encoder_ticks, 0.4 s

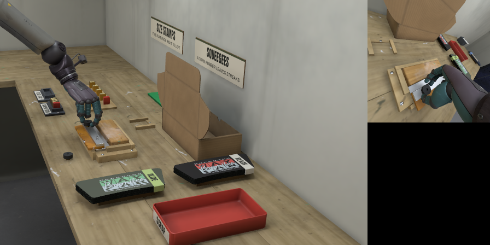R joints 8 34 26 103 -72 42 103, 587 38 67, 1 1 -100, 80 -60 0, 30, tips 15 24 125, 24 69 126, 6 69 125, -10 40 66, -21 39 60. Torso joints 606. Base. Camera 685 -1385 631, 14 92 -37, 99 -13 4
2142,2438,2345,3217,1223,2527,3222,30,15,24,125,24,69,126,6,69,125,-10,40,66,-21,39,60,606,0,0,2048

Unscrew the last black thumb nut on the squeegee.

2007,2594,2278,2917,1517,2996,3596,29,15,24,125,24,69,126,6,68,125,-10,40,66,-21,39,59,606,0,0,2048
